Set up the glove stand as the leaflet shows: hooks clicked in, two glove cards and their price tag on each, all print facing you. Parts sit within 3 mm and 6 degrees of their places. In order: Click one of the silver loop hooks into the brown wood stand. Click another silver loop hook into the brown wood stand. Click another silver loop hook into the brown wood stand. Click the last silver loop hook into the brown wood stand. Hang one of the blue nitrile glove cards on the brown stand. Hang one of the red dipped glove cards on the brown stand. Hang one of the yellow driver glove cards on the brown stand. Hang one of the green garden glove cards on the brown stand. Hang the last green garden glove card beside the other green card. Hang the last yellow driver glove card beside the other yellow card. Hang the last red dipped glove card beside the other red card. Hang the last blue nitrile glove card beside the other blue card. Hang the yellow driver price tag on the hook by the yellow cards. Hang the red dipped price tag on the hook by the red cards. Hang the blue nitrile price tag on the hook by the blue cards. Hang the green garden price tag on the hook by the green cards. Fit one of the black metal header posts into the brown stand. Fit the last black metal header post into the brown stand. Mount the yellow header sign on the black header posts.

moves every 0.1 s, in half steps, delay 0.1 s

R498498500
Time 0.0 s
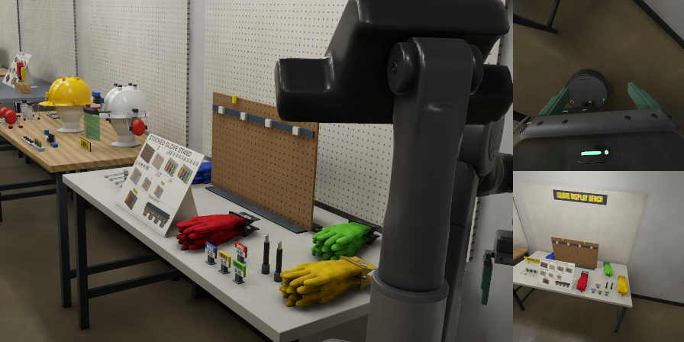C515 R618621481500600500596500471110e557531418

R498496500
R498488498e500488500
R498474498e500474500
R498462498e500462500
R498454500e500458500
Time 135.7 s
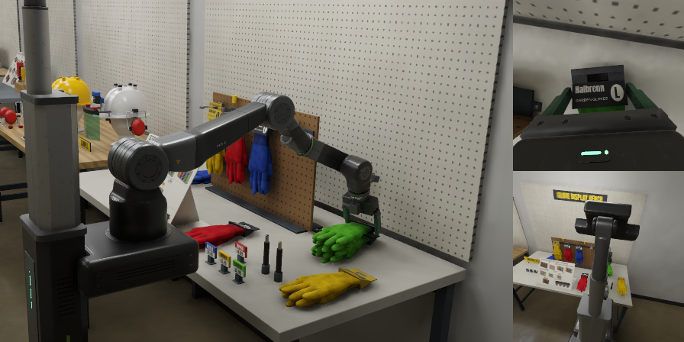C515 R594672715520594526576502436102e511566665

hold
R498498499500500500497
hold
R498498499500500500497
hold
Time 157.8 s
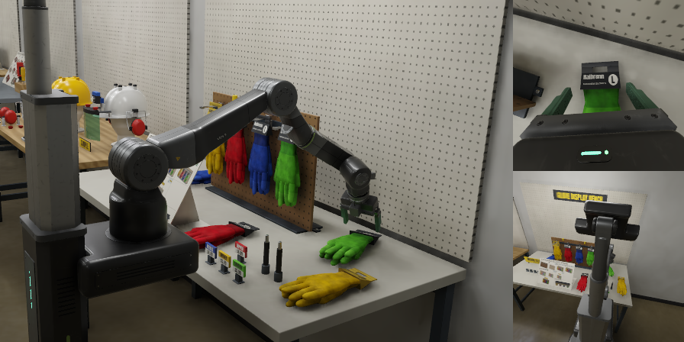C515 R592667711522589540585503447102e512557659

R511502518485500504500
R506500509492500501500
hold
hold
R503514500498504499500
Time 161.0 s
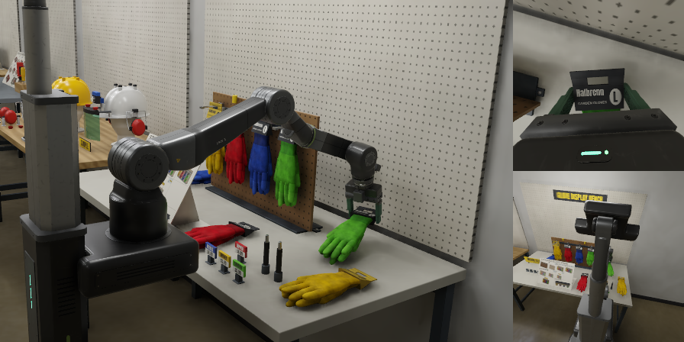C515 R594660712515597520583499444085e510561664

R478426466492500507500
R475430464492500507497
R473434460492500507500
R471440456494500505497
R467444450500500500500
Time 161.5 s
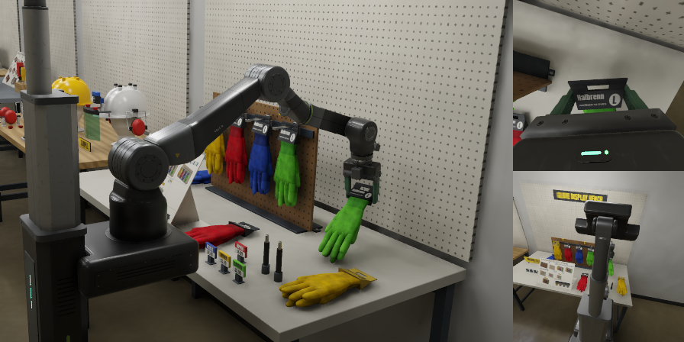C515 R588641703509599513583499444082e505545659

R466446449509500494497
R467452450518500489500
R468462453528500483497
R468468453532500481500
R469468452529500482497
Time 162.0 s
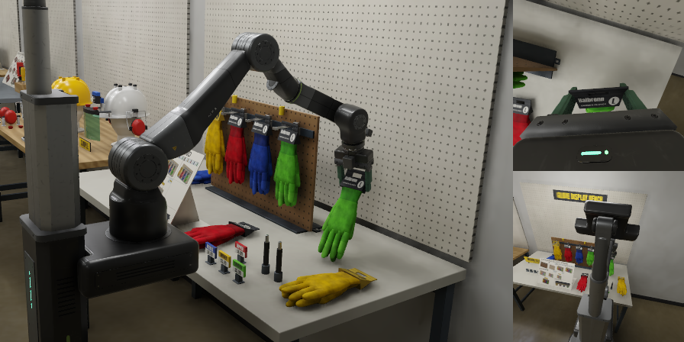C515 R579628691517595524583500444078e496522647

R472458457524500485500
R475446466520500487497
R482448477514500491500
R488462486508500496500
R495480494504500498497
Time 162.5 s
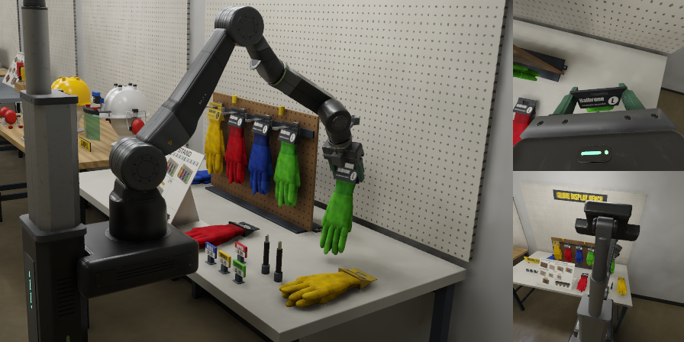C515 R572617681530585543583499444075e486508634

hold
R498496499
R498496499500500500497
R496496499
R486496505498504499500
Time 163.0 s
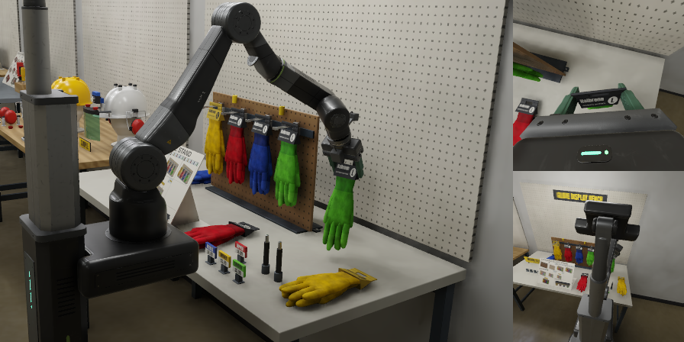C515 R572615680531584545583500443072e484506632

R474494511497508498497
R457490518495512496500
R443488522495514494500
R434484528499514492500
R430484533503514492497
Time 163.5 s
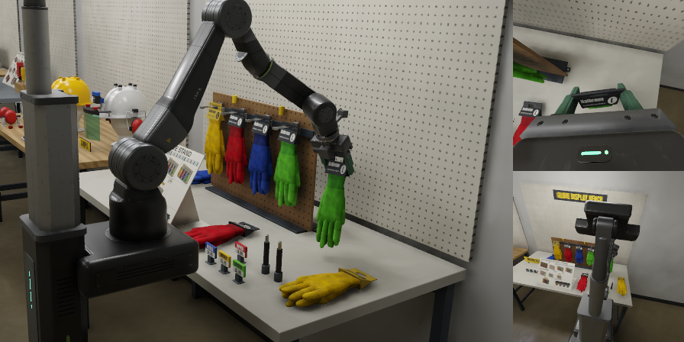C515 R564613684537584539578495437070e477502635

R426484535506512495500
R422484537508510499500
R420484537510508503497
R416484539509506504500
R414484541507506508500
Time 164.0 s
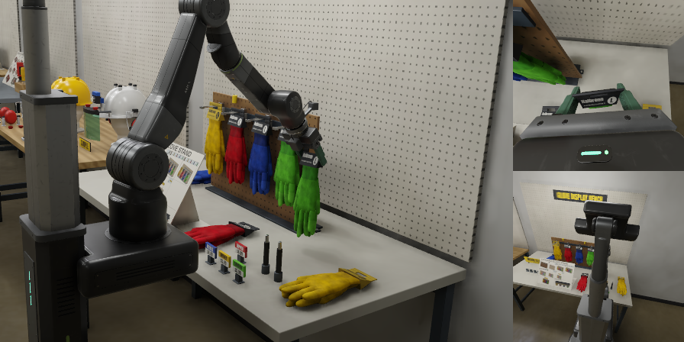C515 R545609694544581540571497429068e463497637

R417486541503508510497
R426486542500508507500
R433488542496508505500
R441486546497510500500
R450486547497512498497
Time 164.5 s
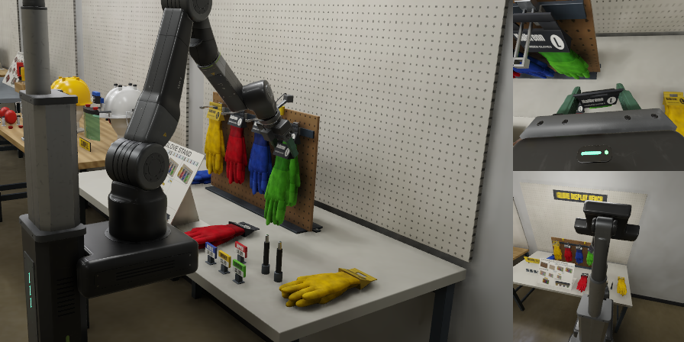C515 R525606706542583538566501425066e452494638

R457484550499510494500
R463484552502510491500
R470484550503508490500
R477484548504504488500
R484488538504502491497
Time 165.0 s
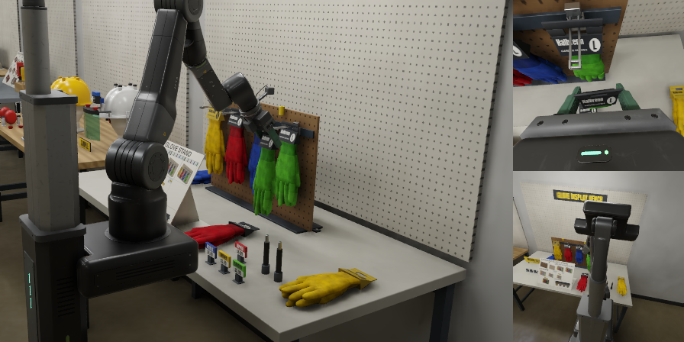C515 R514602720550580533558497419065e447495643

R491492526505502494500
R496494512
hold
hold
R500498497500498500497
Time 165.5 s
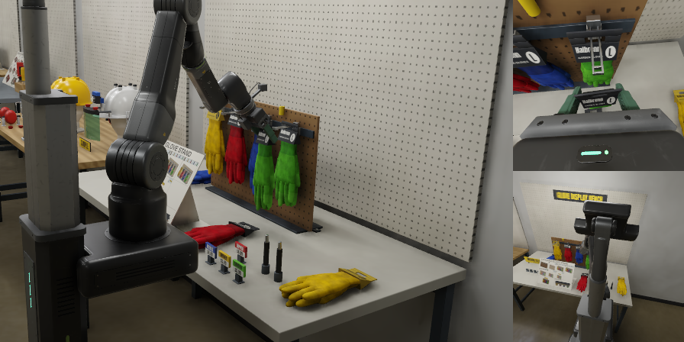C515 R512601727555576534556496418064e446496646

hold
hold
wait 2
R501498496
R502498494
hold
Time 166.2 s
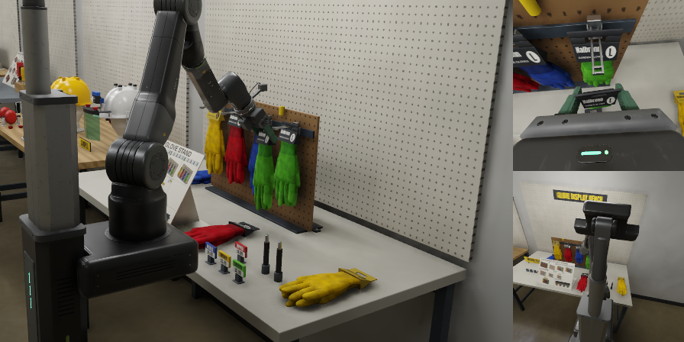C515 R512601726555576534557496418063e446496646

hold
hold
R506498502502502501500
R516498509
R524496515499502502500
R530496517499502502500
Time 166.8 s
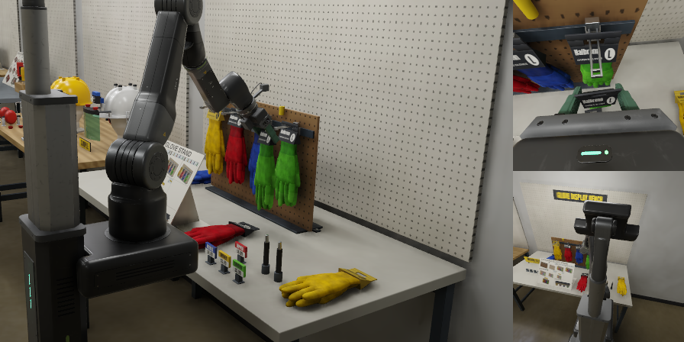C515 R514601727555577534557496418063e447497647

R534496521
R538498523
R532496524500500500500
R524498518
R514496508
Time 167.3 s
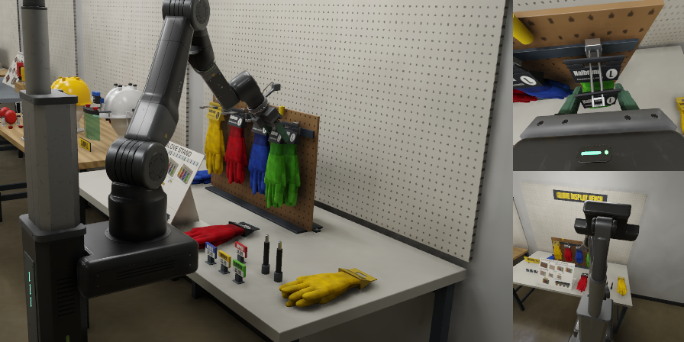C515 R523601733554578533556496417063e451501653

R506498499
R500498497
hold
hold
hold
R500500497500500500495
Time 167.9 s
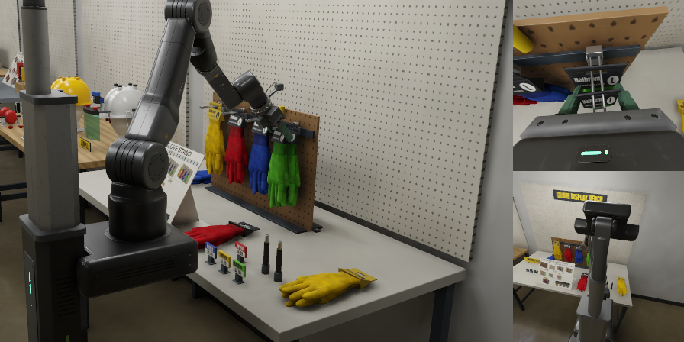C515 R525601735554577533556496417063e452502654

R500500497500500500540
R500500497
hold
hold
hold
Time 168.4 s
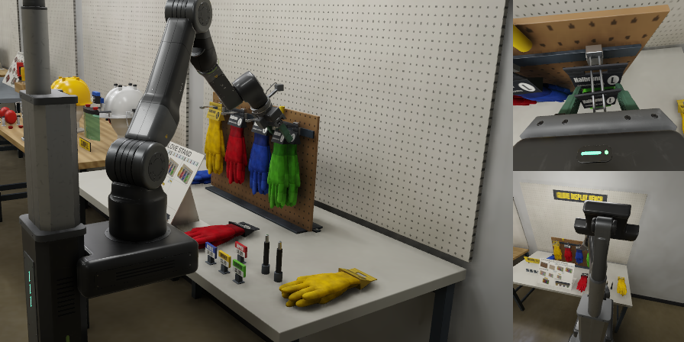C515 R525601735554577533556496417073e452502654

hold
hold
hold
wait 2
R482492487500500503500
R465488474499500504500
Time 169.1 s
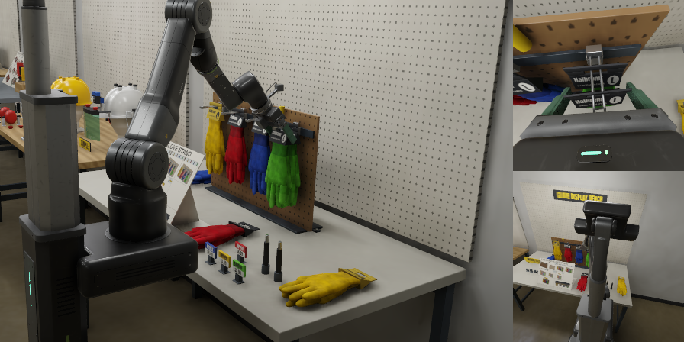C515 R525601735554578533556496417103e452502654

R447480458498498506500
R439480444497498508500
R456496425496498509500
R483520410495498514500
R517538408495498514500
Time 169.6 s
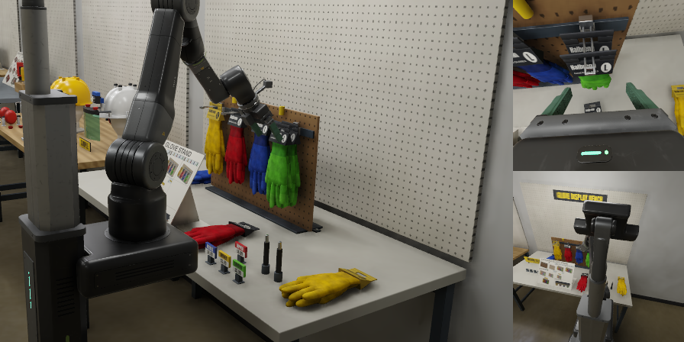C515 R512599721548582532557498418103e445495643

R539546414496498512500
R553552420496500509500
R555554424495500506500
R556554425496500505500
R558552426495502504500
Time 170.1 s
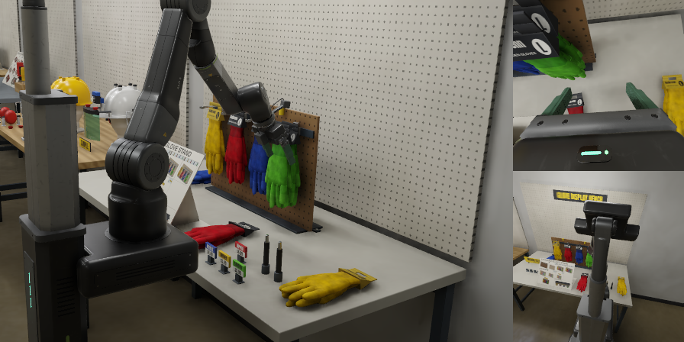C515 R523612699540587529558501419103e452494639

R559552424493502502500
R559550424493502502500
R558550423493502502500
R558552423492504501500
R559552424490504503500
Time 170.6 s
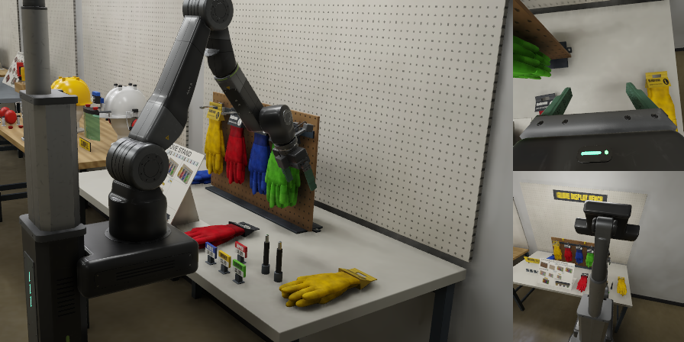C515 R539626679537590524557498418103e466499639

R559552424489504504500
R558550423489502504500
R556550425489502504500
R556552425490502507500
R556554425490502510500
